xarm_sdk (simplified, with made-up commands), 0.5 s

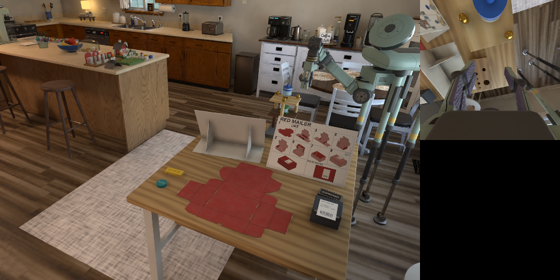R 676 186 389, 0 0 -100, -66 -75 0, 60. Base. Camera 1262 1922 927, 0 -88 -48, -100 -1 2
arm.set_servo_cartesian([676.0, 186.1, 388.7, -180.0, -0.3, -41.5])
arm.set_gripper_position(425)
base.move(0.0, 0.0, 0.0)

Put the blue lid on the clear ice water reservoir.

arm.set_servo_cartesian([670.8, 190.7, 389.5, -180.0, 0.1, -41.5])
base.move(0.1, -0.1, 0.0)
